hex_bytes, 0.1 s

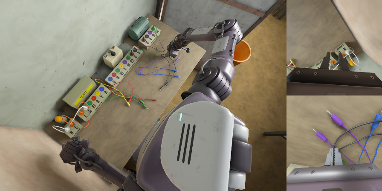R 227 1090 596, -30 95 3, -13 -1 -99, 3. L -284 888 -24, -17 98 12, -97 -15 -17, 24. Base. Camera 1939, 4 97 25, 100 -5 0

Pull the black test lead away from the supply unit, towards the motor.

7FF7F6807800800800C92800800800800800800C8D800800800
